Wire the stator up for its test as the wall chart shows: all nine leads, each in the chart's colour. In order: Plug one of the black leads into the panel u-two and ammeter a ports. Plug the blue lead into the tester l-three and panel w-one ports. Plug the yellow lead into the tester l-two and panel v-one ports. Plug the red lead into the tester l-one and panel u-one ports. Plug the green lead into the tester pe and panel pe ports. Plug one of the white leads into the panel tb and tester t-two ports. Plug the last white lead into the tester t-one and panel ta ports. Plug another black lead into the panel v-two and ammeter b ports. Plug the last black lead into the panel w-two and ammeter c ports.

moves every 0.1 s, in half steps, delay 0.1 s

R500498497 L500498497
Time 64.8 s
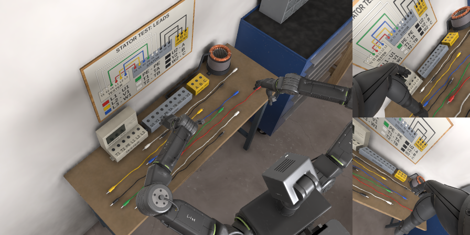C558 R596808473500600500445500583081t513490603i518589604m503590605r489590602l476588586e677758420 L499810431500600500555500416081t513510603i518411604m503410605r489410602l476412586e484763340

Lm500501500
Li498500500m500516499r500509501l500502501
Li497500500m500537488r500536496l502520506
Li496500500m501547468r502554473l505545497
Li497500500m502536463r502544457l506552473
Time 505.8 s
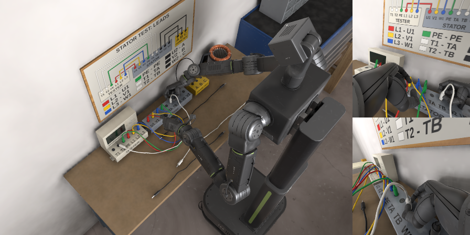C558 R494869507482569430403500525002t519528591i516547592m505537553r492536547l482535543e591810519 L494850472497558582599515493008t514475590i515445592m505464562r492467555l482467550e560830373

Ri500501500 L485474435479526519500
R503496498t500498500i499502500 L484468427476530521500
Rt500498500i500503500 L484468427475530520500
Rt500497500i499504500 L485470428475530520500
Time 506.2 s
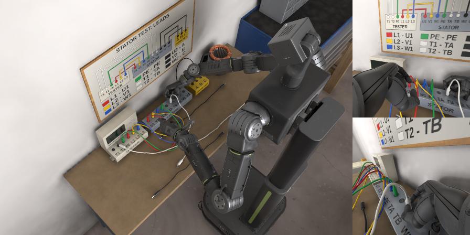C558 R494869507482570430403500525004t519526591i516548592m505537553r492536547l482535543e591809520 L491847463501566575595523479008t514475590i515445592m505464562r492467555l482467550e549820359

Rt498496500i499505500m500499504r500499501l501498502 L483474435476530521500
Rt497498500m500500505r500498505l500499504 L476480443476530524500
R504496502t497500500m500500505r500499504 L468486452477528526500
R504492502t497502500m500500505r500499506l500501504 L461490459480528526500
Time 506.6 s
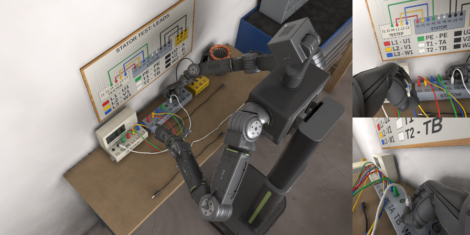C558 R494869507482569430403500525010t517523591i515553592m505537556r492535548l482533544e591809520 L487842450504577563586530458008t514475590i515445592m505464562r492467555l482467550e535800345

R505486506i500500499m500500505l501499504 L457496465481528527500
R506478511r500499504 L454498470481528527500
R507468515r500500502 L451502472482528529500
R508458517e515478536 L448502475482528529500
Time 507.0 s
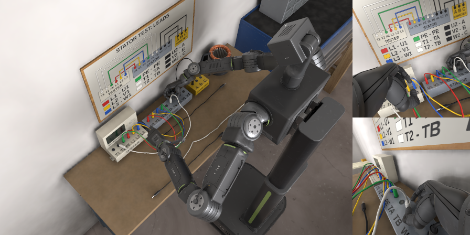C558 R494867508482569430403500525008t515525591i515554592m505537561r492534554l482533549e593809522 L479842443501585552571537439008t514475590i515445592m505464562r492467555l482467550e524785343

R509450515501502502500 L448502475482528529500
R510446513 L449502476480526530500
R514442505498506504500 L449504476480526530500
R517438492496512505500 L449504474480526530500
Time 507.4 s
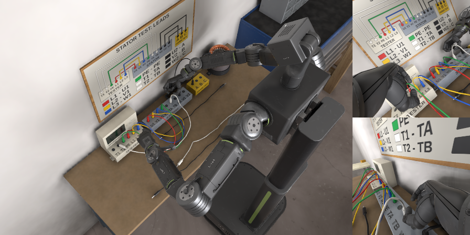C558 R495859511481570431403500526008t515525591i515554591m505537562r492534555l482532550e596805530 L469843438493590543551540424008t514475590i515445592m505464562r492467555l482467550e515775346

R520438480496516505500 L449502474482526529500
R518442468498518507500e516432553 L453502475482526526500
R516452462495516506500e496418544 L457504477484524525500e476486521
R511466459495512506500e494452522 L464504480486520521500
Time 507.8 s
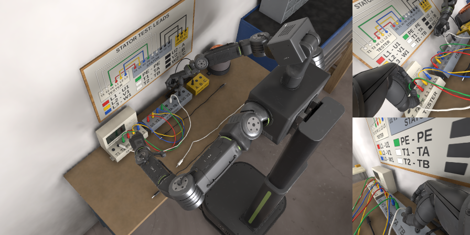C558 R497849509474569432406497533008t515525591i515554591m505537562r492534555l482532550e602796540 L460844434484592536533539414008t514475590i515445592m505464562r492467555l482467550e509770350

R506476455494510505500e510514497 L469502483489516519500
R501482456496510505500e523558480 L473500485489516519500
R496486452498512507500e520576464 L469502486489518521500
R490490445498514507500e511582449 L467506487487522525500
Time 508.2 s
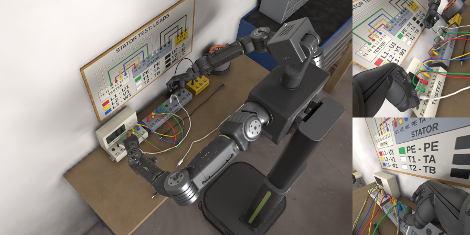C558 R497843501465566433409495542008t515525591i515554591m505537562r492534555l482532550e603795541 L452845430475592530515535407008t514475590i515445592m505464562r492467555l482467550e506768353

R484494437498516507500e502582438 L468512494485524529500
R481496433499516506500 L471516502483526531500
R481496433499516506500 L475520510484526532500
R481496433498516507500 L479522516486526531500
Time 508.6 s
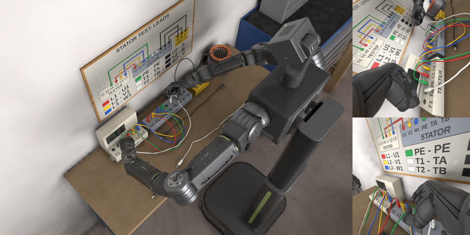C558 R495842491459564436413492548008t515525591i515554591m505537562r492534555l482532550e604809531 L446847428465590527498528404008t514475590i515445592m505464562r492467555l482467550e506774354

R483496432498516507500 L484526522487526533500
R483496432498516507500 L486526524487528533500
R483498432498516507500 L487528525489528534500
R481504433499516506500 L487528525489526534500
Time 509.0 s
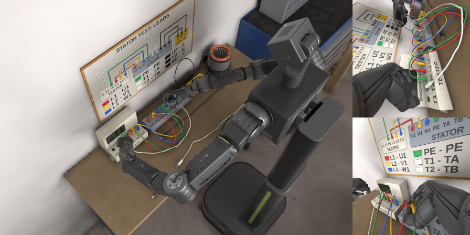C558 R491841480450562439418490556008t515525591i515554591m505537562r492534555l482532550e602820517 L441851432453584527477517404008t514475590i515445592m505464562r492467555l482467550e505783358

R479514437499516506500e482526418 L488532527489524531500
R478524446501516507500e481514429 L488536530490520526500
R478534459501516507500e482508441 L492540532493514518500
R481542469501514507500e483506445 L496544534
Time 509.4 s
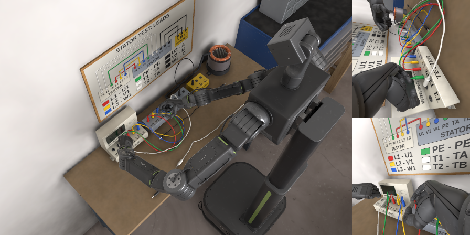C558 R486843467442560445425487565008t515525591i515554591m505537562r492534555l482532550e600825503 L437858437440574530458503409008t514475590i515445592m505464562r492467555l482467550e505792364

R490532480e488504461 L501532524
R497516490500504503500e493500478 L504514515
Re497498492
hold
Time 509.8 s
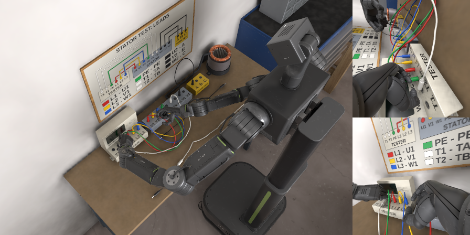C558 R482849463437558449430485570008t515525591i515554591m505537562r492534555l482532550e598826495 L436864442439572531455500411008t514475590i515445592m505464562r492467555l482467550e505798370

hold
L505514496
L506530495
L508536497
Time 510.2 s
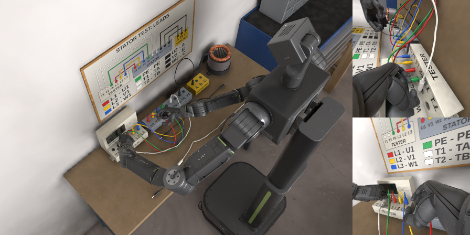C558 R483849463436558449430485570008t515525591i515554591m505537562r492534555l482532550e598826495 L436864442438572531455500411008t514475590i515445592m505464562r492467555l482467550e505798370

L507530499
L506518501
hold
R503500500
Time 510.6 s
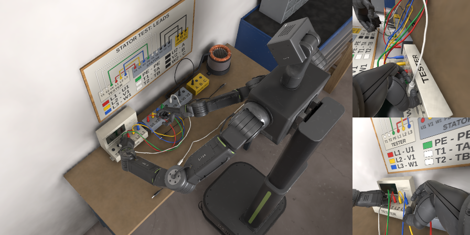C558 R483849463436558449430485570008t515525591i515554591m505537562r492534555l482532550e598826495 L437870442438572531455500411008t514475590i515445591m505464562r492467555l482467550e506802372

hold
hold
L503498500t501499500i500503500
L503496500t501496500i501505500
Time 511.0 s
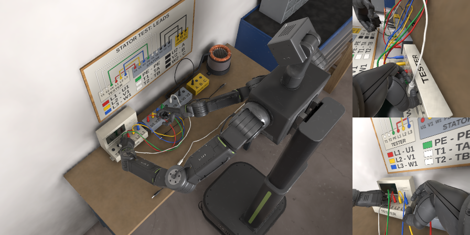C558 R483849463436558449430485570008t515525591i515554591m505537562r492534555l482532550e598826495 L437870442438572531455500411008t514475590i515445591m505464562r492467555l482467550e506802373

hold
L502494499i500505500
L503488500i500505500
L504478499t500500499i500503499
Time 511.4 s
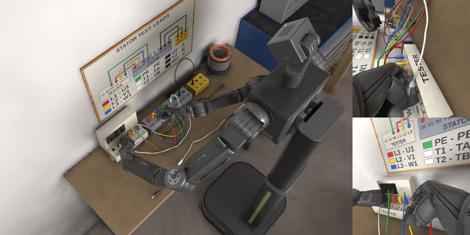C558 R482849463436558449430485570008t515525591i515554591m505537562r492534555l482532550e598826495 L437870442438572531455500411003t515472590i515450592m505464562r492467555l482467550e506802372

L502468496t501493495i502509494m500500498r500499498l500500498
L500464490t502486491i503513490m501500497r500500497
L498472491t502484491i503515490l501500498
Lt502482490i504517489m500500497r500500498l501499498
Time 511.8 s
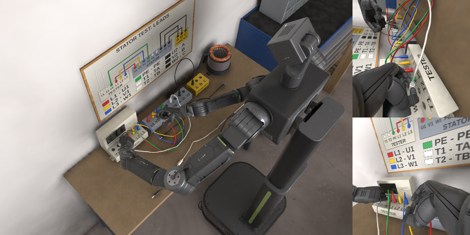C558 R483849463436558449430485570008t515525591i515554591m505537562r492534555l482532550e598826495 L436865441438572531455500411002t515472589i516451591m505464560r492466553l482467549e505798370

Lr500500498
Lt502481490m500500497r500500498l500500498
Lt502481489i504517488r500500498l500500498
L504496499500498500500
